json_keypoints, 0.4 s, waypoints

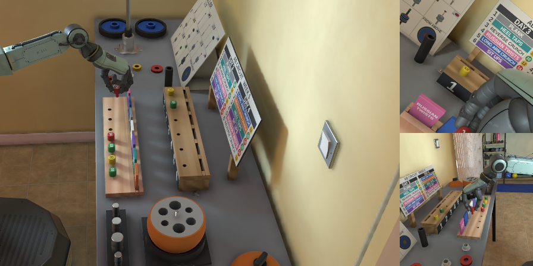R 487 194 134, 4 1 -100, 99 16 4, 16, tips 19 36 148, 30 71 150, 7 71 150, -13 49 70. Base. Camera 695 -1397 1254, 5 77 -63, 100 0 8
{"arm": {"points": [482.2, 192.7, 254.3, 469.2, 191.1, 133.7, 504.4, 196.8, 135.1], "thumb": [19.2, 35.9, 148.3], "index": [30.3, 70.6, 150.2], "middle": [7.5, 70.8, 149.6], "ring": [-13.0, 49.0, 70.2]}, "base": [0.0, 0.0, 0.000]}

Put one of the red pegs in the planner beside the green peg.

{"arm": {"points": [568.5, 158.9, 265.1, 562.2, 158.0, 144.8, 583.8, 161.5, 145.6], "thumb": [20.8, 54.0, 143.2], "index": [28.7, 61.1, 146.8], "middle": [7.2, 62.7, 146.2], "ring": [-13.5, 49.9, 68.6]}, "base": [-0.1, 0.0, 0.000]}
